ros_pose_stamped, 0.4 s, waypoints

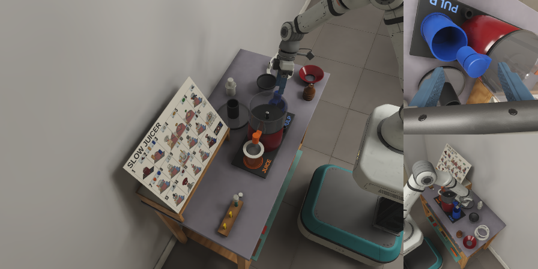R 529 -44 219, -3 44 -90, -39 82 41, 70. Camera 349 774 1177, 33 -43 -84, -89 -45 -12
pose: {position: {x: 0.5289, y: -0.0438, z: 0.2193}, orientation: {x: -0.198, y: 0.954, z: 0.223, w: 0.033}}
gripper: {position: 0.0696}

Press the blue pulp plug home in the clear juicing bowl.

pose: {position: {x: 0.5332, y: -0.0510, z: 0.2109}, orientation: {x: -0.165, y: 0.919, z: 0.359, w: -0.008}}
